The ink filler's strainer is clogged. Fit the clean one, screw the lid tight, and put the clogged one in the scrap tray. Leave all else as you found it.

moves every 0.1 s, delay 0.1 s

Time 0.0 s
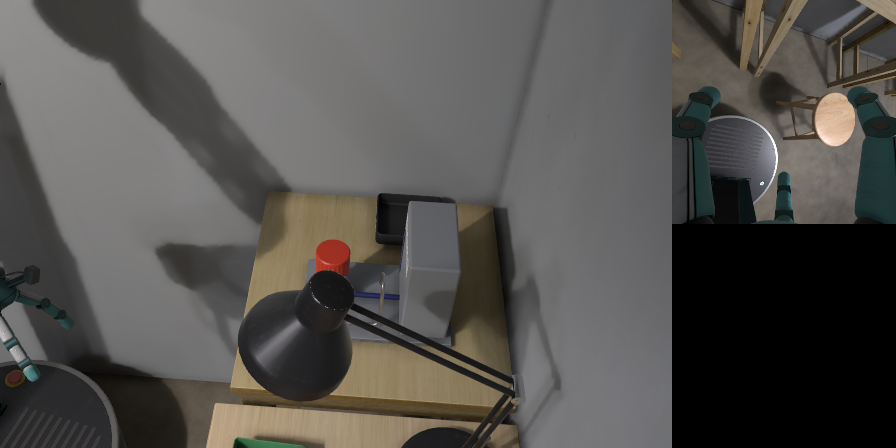C547 R382752414544582464452488413148t500416653i573542653m427542653e377651388

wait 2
R498500501501501500500
R494500503502504500500
R490500505503506500500
R487500507505508501500
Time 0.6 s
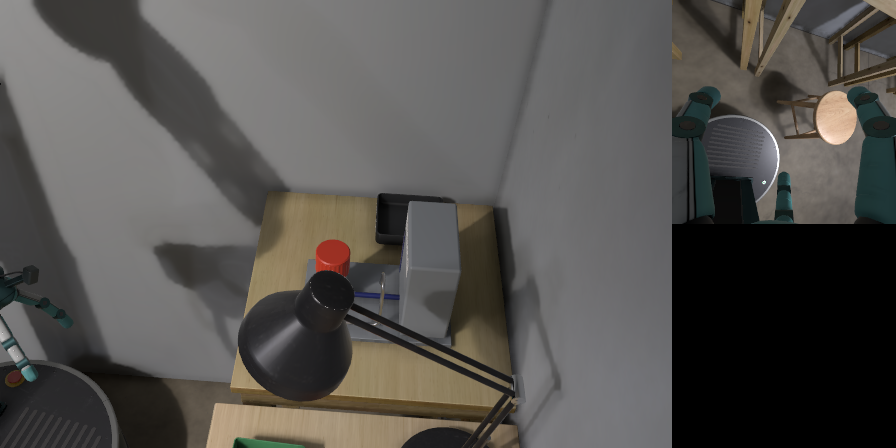C547 R380752415543583464449489415148t500416653i573542653m427542653e374652387

R485500509506511501500
R484499513507513500500
R484498517509515500500e473508496
R484497520510517499500e468509496
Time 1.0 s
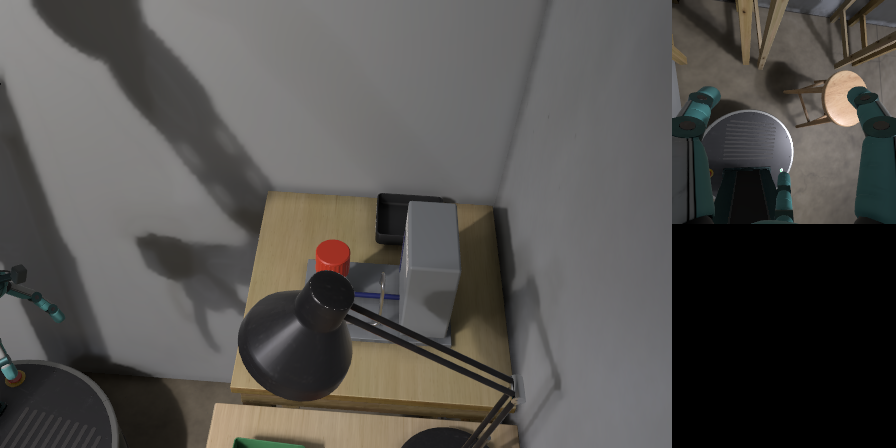C547 R373752419536587466435497424148t500416653i573542653m427542653e365655386

R486495523511519499500e468510500
R490493526512521498500
R495491528512523497500
R501489530513524496500
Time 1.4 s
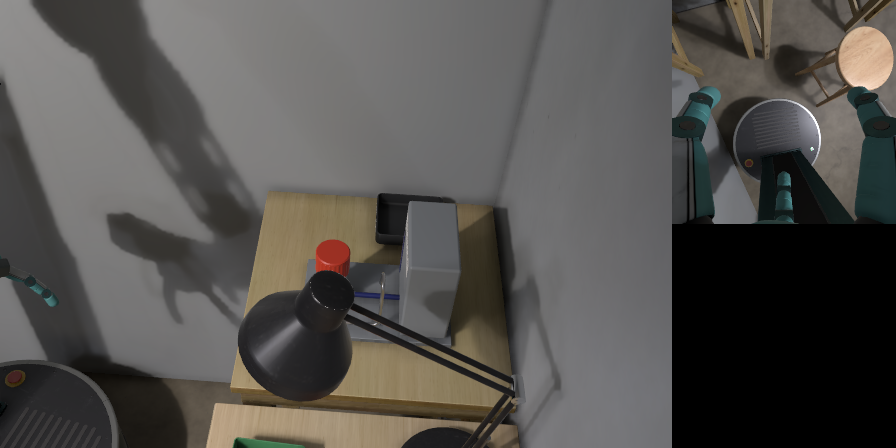C547 R368749430528592472415510448148t500416653i573542653m427542653e350660387

R508486530513525495500
R514484529513526494500
R520482526513527492500
R526479522513527491500
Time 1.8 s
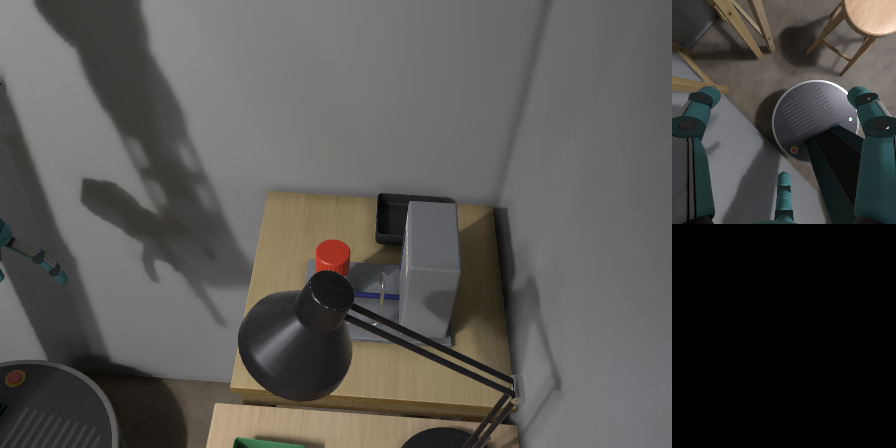C547 R371744442526594479404522483148t500416653i573542653m427542653e340663392

R532477517513527491500
R536476511512528490500
R538475504510527489500
R538474498509526489500
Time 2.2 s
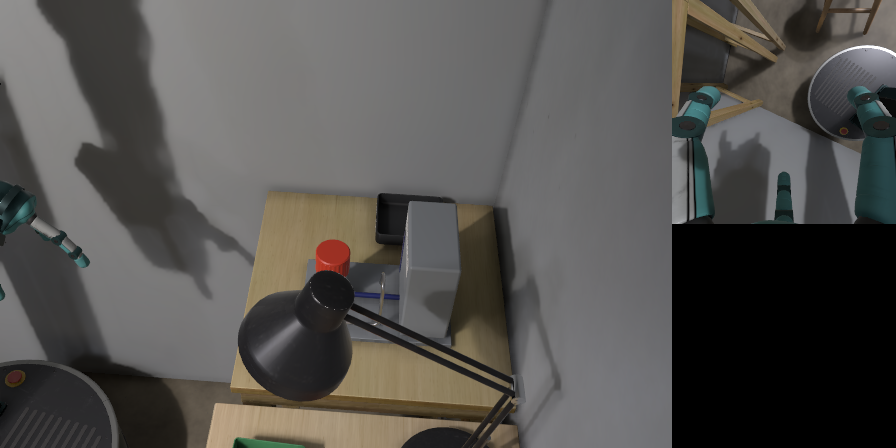C547 R384734450531594486410534529148t500416653i573542653m427542653e331667403

R537474492508526489500
R536474487507525488500
R534475483506523489500
R531476480505521490500
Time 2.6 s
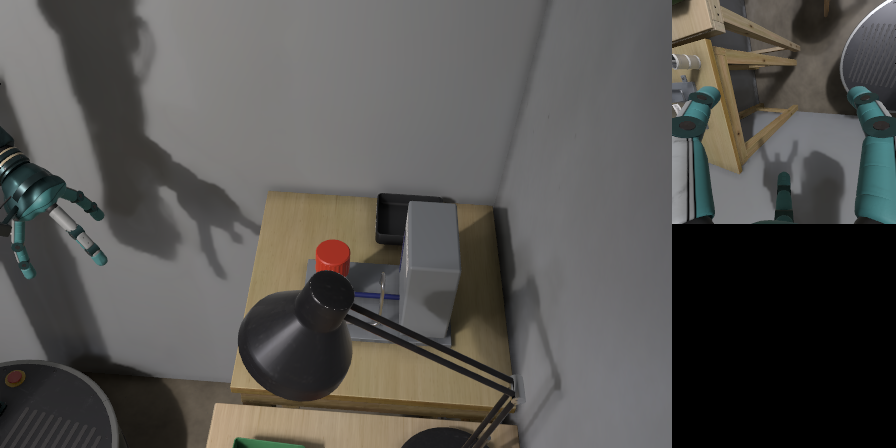C547 R401723447540590484435540565148t500416653i573542653m427542653e329669413

R526478479504519490500
R521480479503517491500
R517483481503514492500
R514486483502512494500
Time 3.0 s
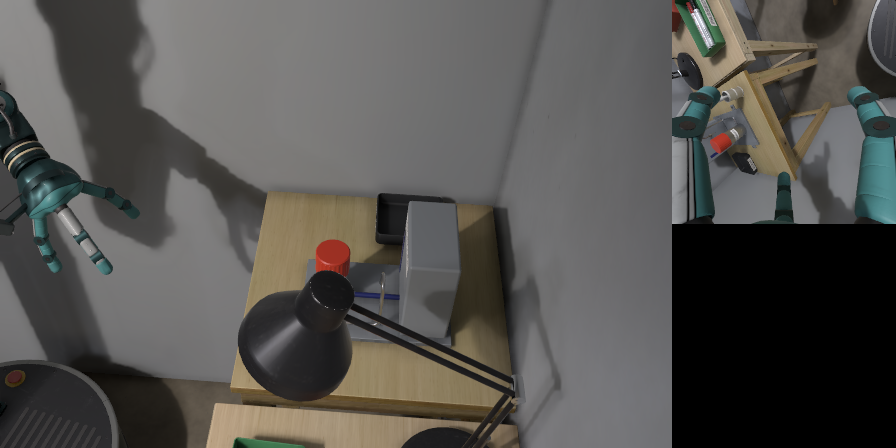C547 R414712436548585477466542584148t500416653i573542653m427542653e331671421

R510489487501509495500
R506493491500506496500
R503496495500503498500
hold
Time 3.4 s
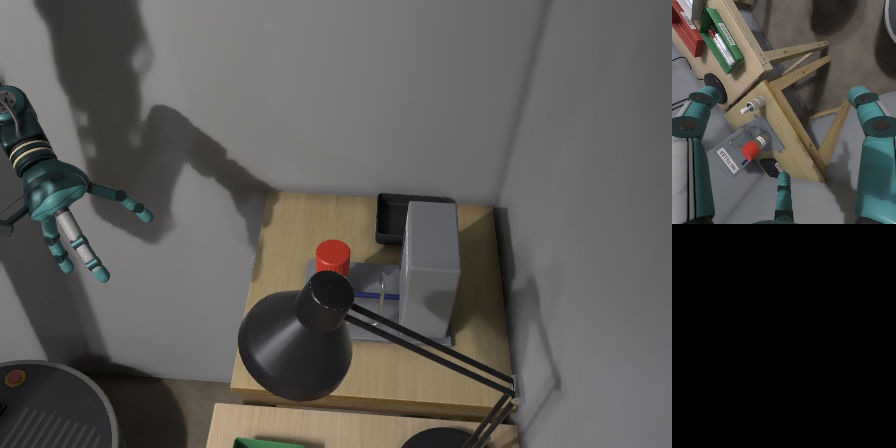C547 R418707431550582473480542588148t500416653i573542653m427542653e332671423

hold
R500500500
B504500500
B515500500
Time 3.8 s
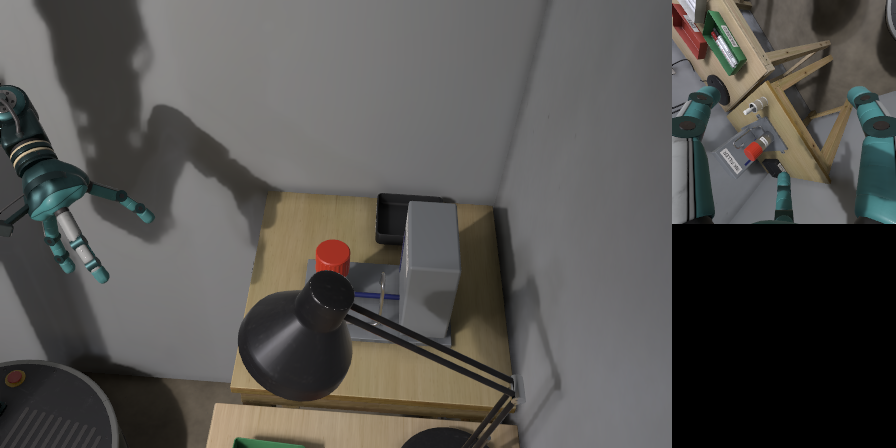C547 R418707431550582473480542589148t500416653i573542653m427542653e332671423

B529500500
B541500500
B551500500
B557500500
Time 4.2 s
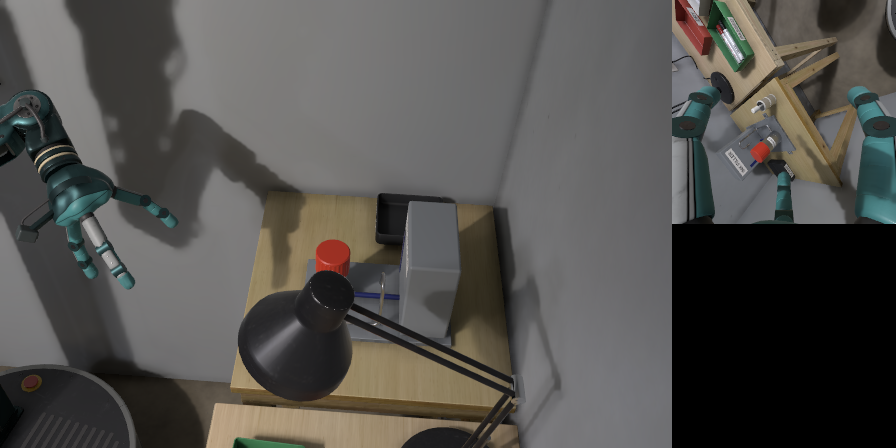C547 R434707426551582472480542588148t500416653i573542653m427542653e349671418

B560500500
B558500500
B553500500
B545500500
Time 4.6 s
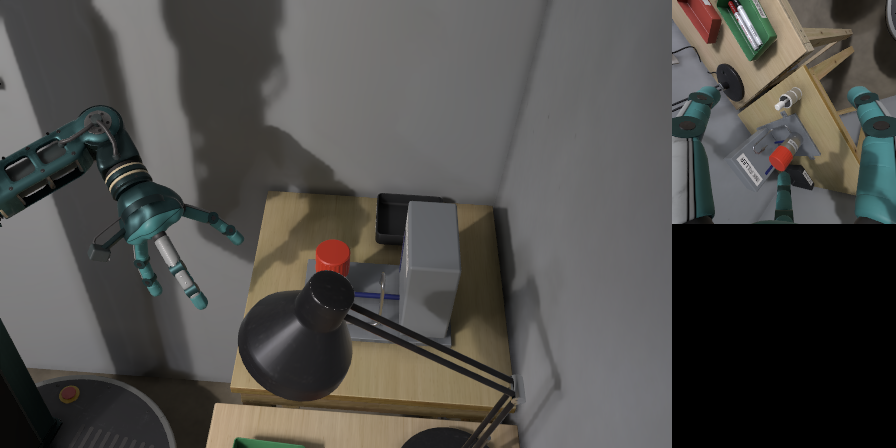C547 R459707418550582473480542589148t500416653i573542653m427542653e373671411

B534500500
B520500500
hold
hold
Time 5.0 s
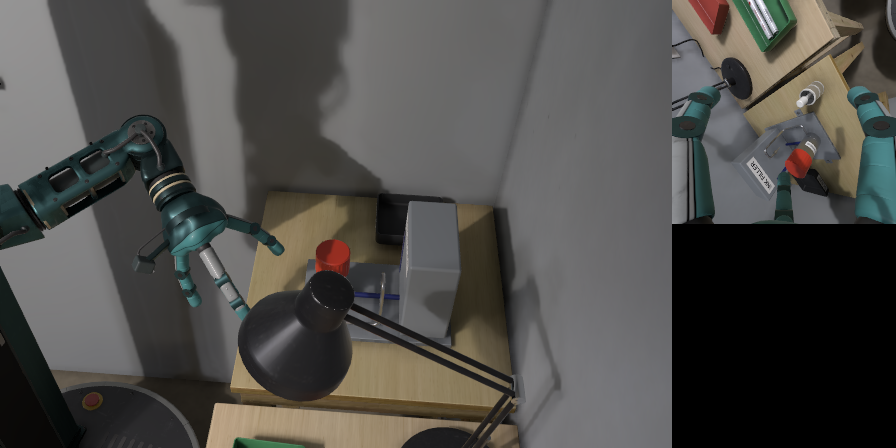C547 R470708415550582473480542589148t500416653i573542653m427542653e383671408

B500500500
hold
hold
hold
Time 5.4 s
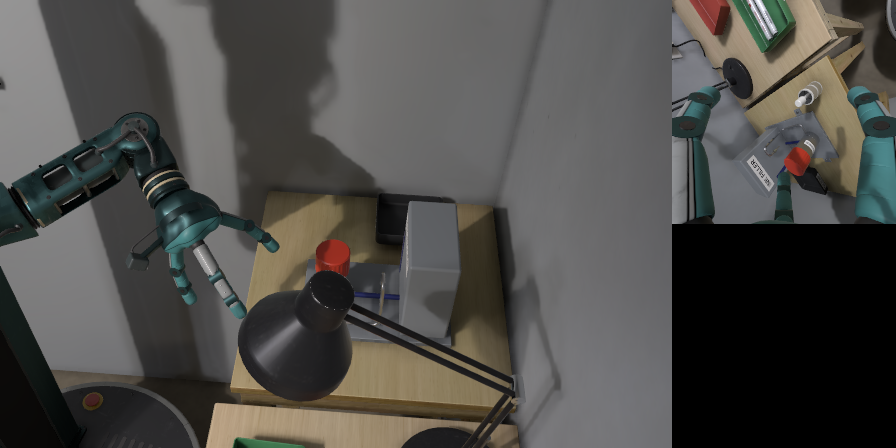C547 R468707416550582473480542588148t500416653i573542653m427542653e383671408

hold
hold
hold
R503499503506501499500t500501500i499500500m501500500
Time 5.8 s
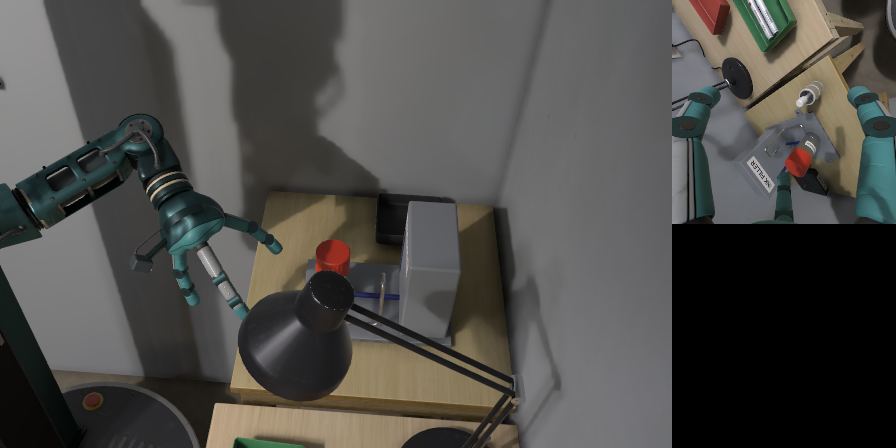C547 R468707416550582472480542588148t500416653i573542653m427542653e383671408

R511500507513501498500t500507500i494497500m506497500
R524503515520502497500t500512500i490494500m510494500
R535505523526503496500t500511500i490494500m510494500
R541507529525505499500t500508500i491495500m509495500
